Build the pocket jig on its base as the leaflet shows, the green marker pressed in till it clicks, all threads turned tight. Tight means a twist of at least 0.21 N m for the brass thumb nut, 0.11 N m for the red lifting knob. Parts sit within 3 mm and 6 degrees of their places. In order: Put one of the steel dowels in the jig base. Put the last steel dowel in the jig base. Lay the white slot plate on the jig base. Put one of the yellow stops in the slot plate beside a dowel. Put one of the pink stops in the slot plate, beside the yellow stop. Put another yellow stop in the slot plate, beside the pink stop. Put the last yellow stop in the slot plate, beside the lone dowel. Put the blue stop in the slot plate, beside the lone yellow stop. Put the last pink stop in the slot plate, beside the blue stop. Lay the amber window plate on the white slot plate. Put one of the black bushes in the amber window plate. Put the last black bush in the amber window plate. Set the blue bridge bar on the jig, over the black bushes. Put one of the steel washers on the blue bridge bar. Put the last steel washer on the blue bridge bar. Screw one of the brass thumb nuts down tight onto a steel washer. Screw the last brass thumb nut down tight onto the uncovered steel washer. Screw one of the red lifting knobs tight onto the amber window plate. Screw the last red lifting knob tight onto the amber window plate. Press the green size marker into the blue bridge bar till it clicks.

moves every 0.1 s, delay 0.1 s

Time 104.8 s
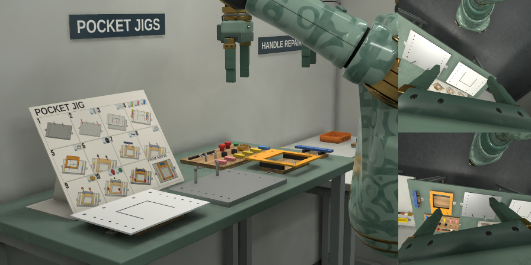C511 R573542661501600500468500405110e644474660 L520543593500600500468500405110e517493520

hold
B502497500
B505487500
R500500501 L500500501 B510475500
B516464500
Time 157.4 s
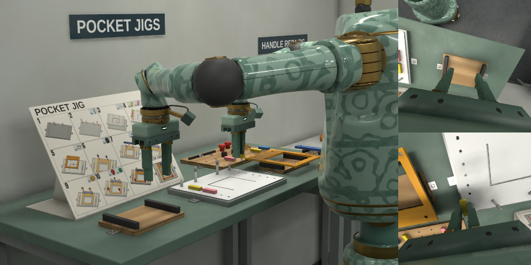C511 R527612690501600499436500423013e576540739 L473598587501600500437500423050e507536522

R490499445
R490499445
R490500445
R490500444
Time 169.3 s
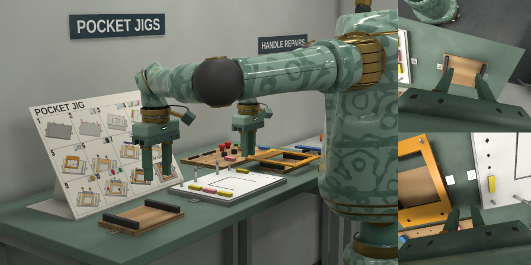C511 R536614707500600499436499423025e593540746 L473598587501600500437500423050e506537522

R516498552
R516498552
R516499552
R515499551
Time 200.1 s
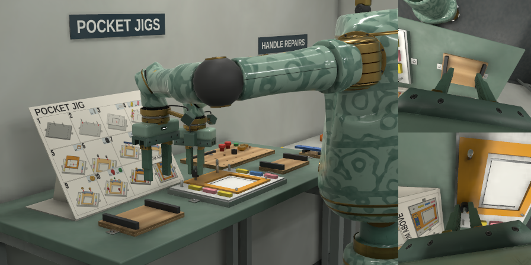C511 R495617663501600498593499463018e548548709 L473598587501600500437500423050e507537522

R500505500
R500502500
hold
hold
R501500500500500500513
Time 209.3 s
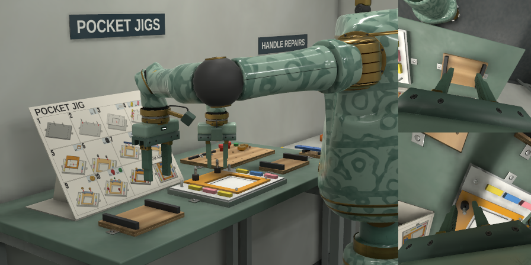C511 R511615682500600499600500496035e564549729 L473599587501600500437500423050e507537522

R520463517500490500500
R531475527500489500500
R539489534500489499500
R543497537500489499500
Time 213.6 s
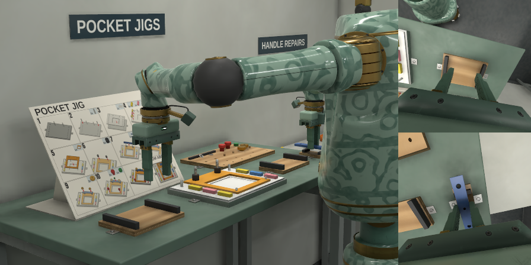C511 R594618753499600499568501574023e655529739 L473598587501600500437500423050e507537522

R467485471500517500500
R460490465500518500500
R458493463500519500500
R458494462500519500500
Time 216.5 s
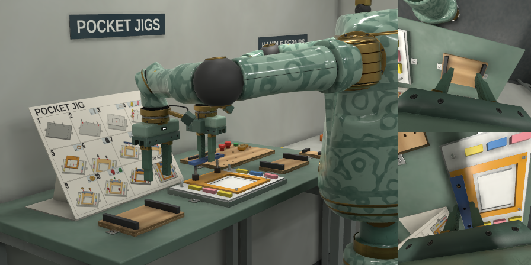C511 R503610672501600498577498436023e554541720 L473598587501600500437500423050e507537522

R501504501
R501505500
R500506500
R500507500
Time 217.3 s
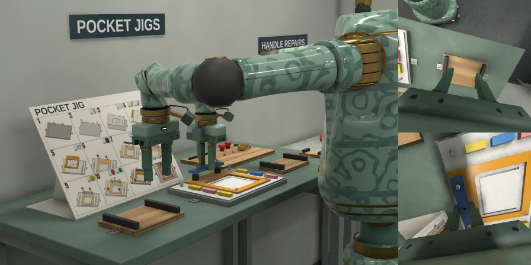C511 R503616672501600498577499436023e554544719 L473598587501600500437500423050e507537522

hold
hold
hold
R501500500500500500511
hold
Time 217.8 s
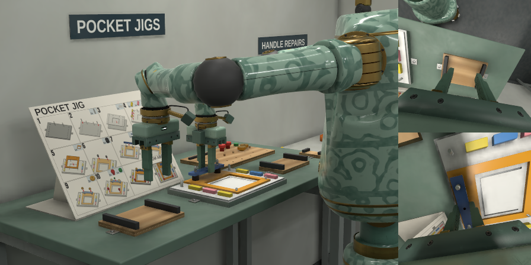C511 R503617672501600498577499436023e554545719 L473598587501600500437500423050e507537522

hold
R500499500
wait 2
R500492501500503500500
R501480503500509500500
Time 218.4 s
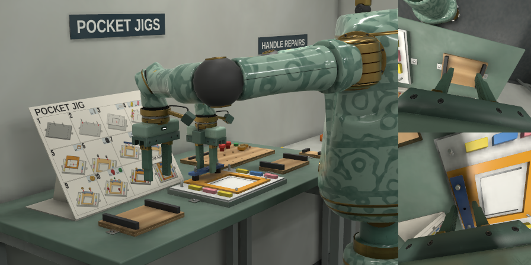C511 R503617672501600498577499436034e554545719 L473598587501600500437500423050e507537522

R502475514500515500500
R503477531500521500500
R503484546500525500500
R504492553500526500500e523488524
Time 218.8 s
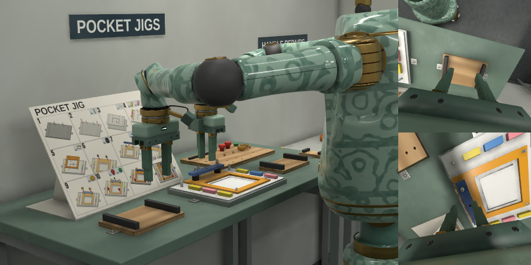C511 R503608679500600499562499421034e557539724 L473599587501600500437500423050e507537522

R504497555500526500500
R504498555500525500500
R505499556500525500500
R505500556500526500500
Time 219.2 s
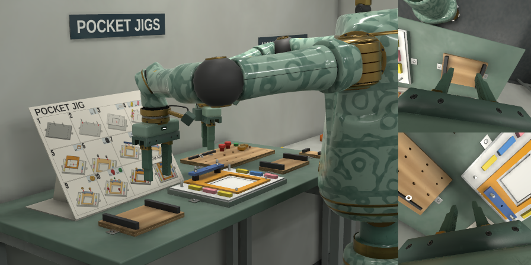C511 R505606702500600498527498404034e568535734 L473598587501600500437500423050e507537522

R504500556501526500500
R504500555501525499500
R504501555500525500500
R505502555500526500500
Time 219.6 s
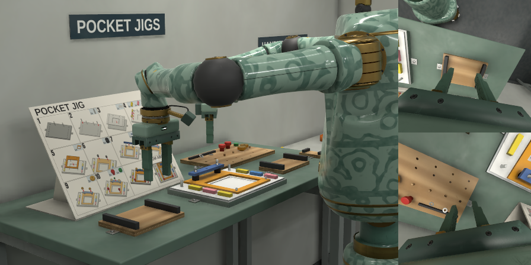C511 R506606726500600498489498401034e575535739 L473598587501600500437500423050e507537522

R504508550501526500500
R503519542501525500500
R502526529501522500500
R501527515501518501500
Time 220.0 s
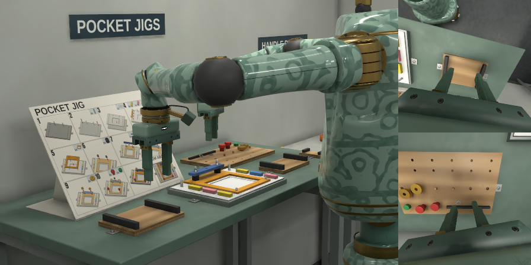C511 R508611748500600498452498412034e577538740 L473598587500600500437500423050e507537522

R500520504501512501500
R501509500
hold
R500499500500500500500
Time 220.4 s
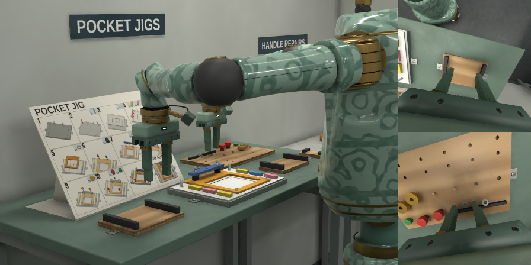C511 R508619752499600499436499423034e576542739 L473598587501600500437500423050e507537522

hold
hold
R501505499500500500491e498499499
R501510499
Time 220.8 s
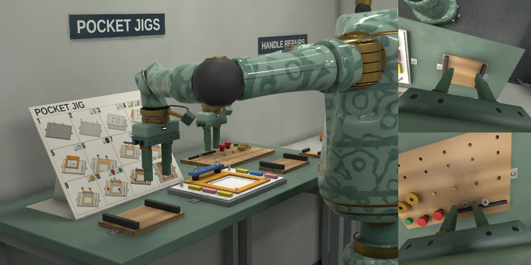C511 R508619752499600499436499423034e576542738 L473598587501600500437500423050e507537522

R500511499
R500509499
R500505499
hold
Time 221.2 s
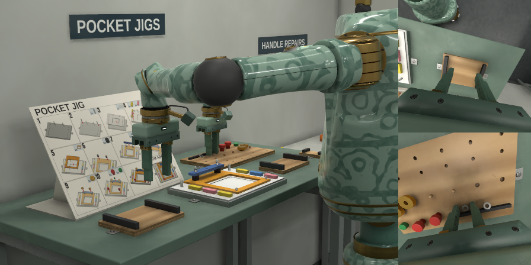C511 R508623751499600499436499423025e574543737 L473599587501600500437500423050e507536522

hold
R501500500500500500475
hold
hold
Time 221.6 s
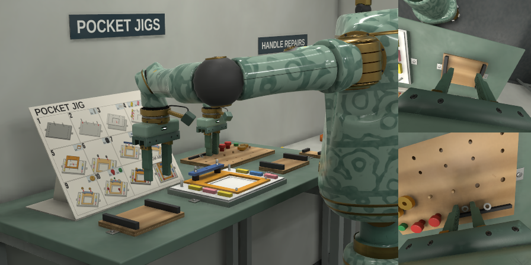C511 R508624751499600499436499423015e574544737 L473598587501600500437500423050e507536522

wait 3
R500495498
R499485494
R498479483
R496480468
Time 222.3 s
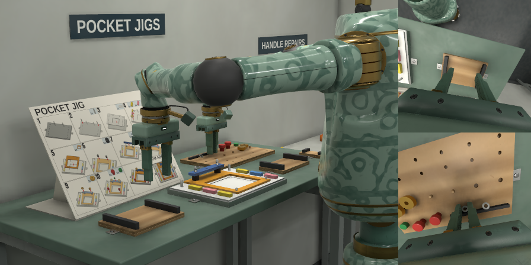C511 R508621750499600499436499423015e575542738 L473599587501600500437500423050e507537522

R495484457
R493488451
R493490449
R493491448e485490491
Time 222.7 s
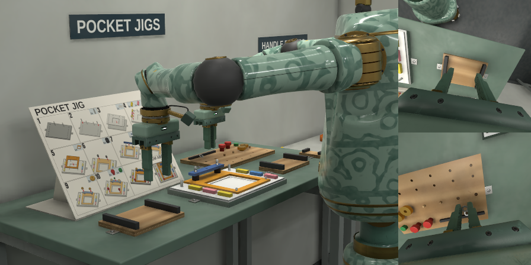C511 R506614734499600499436499423015e574537738 L473598587501600500437500423050e507536522

R493491449
R493491449
R494492448
R494493448
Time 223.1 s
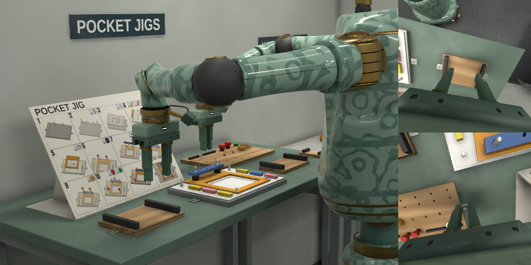C511 R503610711500600499436499423015e567534734 L473598587501600500437500423050e507536522

R493492449
R493492449
R493493449
R494493448
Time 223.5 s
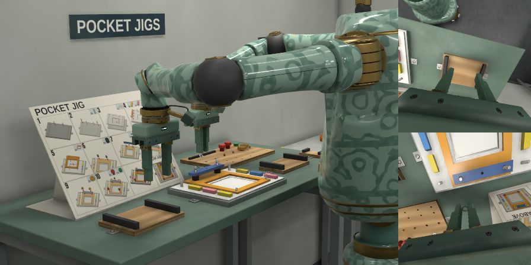C511 R500607689501600499436499423015e558531725 L473598587501600500437500423050e507536522

R494495451
R495497455
R496502465
R497508477
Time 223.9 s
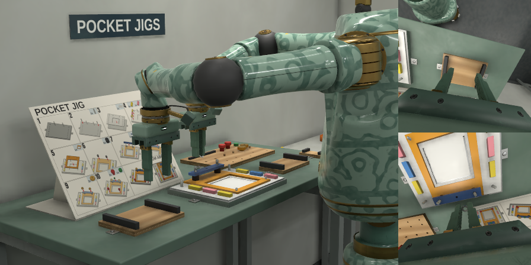C511 R497605668501600499436500423015e549530713 L473598587501600500437500423050e507536522

R498509488
R500504496
hold
hold
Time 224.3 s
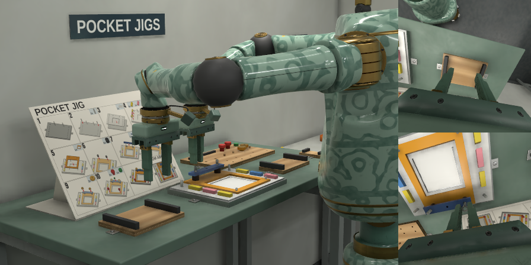C511 R496608661501600499436499423015e546532708 L473599587501600500437500423050e507536522

hold
R500504500
R500508500
R500507500
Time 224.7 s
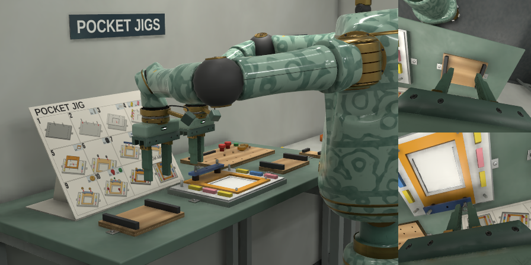C511 R496609662501600498436499423015e546532709 L473598587501600500437500423050e507536522

R500504501
R501504500
R501505500
R500507500
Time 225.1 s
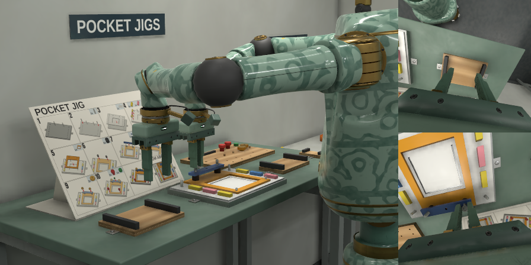C511 R496611662501600499436499423015e546534708 L473598587501600500437500423050e507536522

R500507500
R501506500
R501505500
hold
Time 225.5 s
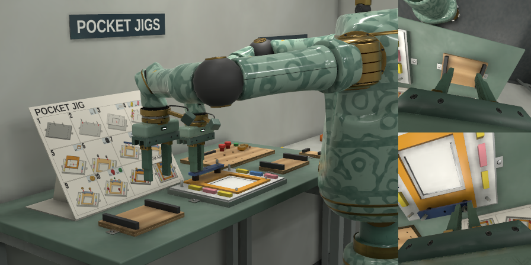C511 R496614662501600499436499423015e546536708 L473599587501600500437500423050e507536522

hold
R500500500500500500511
hold
hold
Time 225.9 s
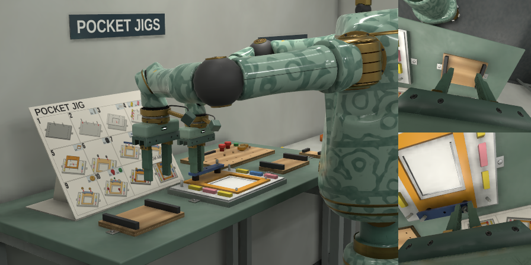C511 R496615662501600499436499423026e546536708 L473598587501600500437500423050e507536522

R501498500
R501488503501500502500e501487503
R500477509503500504500e504478508
R501476525505500506500e510480518
